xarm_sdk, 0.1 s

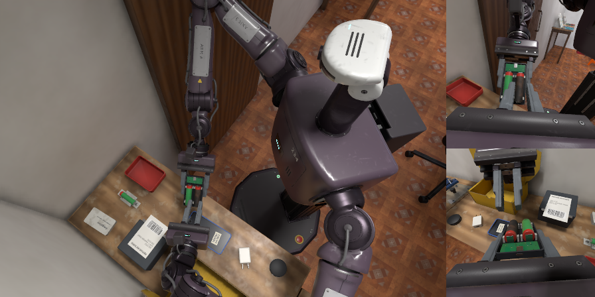R 404 -1 156, 29 76 -59, 93 -36 0, 58. L 409 53 195, -34 -88 -33, -93 36 0, 20. Base. Camera 370 245 1024, -9 -39 -92, -97 23 0
right.set_servo_cartesian([403.9, -0.9, 156.1, 179.9, -54.1, 69.1])
right.set_gripper_position(445)
left.set_servo_cartesian([408.8, 52.8, 195.2, 179.9, -70.9, -110.9])
left.set_gripper_position(157)
base.move(0.0, 0.0, 0.0)

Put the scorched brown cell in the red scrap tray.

right.set_servo_cartesian([403.6, -0.7, 156.4, 179.9, -54.2, 69.1])
right.set_gripper_position(368)
left.set_servo_cartesian([406.8, 48.5, 193.8, 180.0, -70.9, -111.0])
base.move(-0.1, 0.0, 0.0)
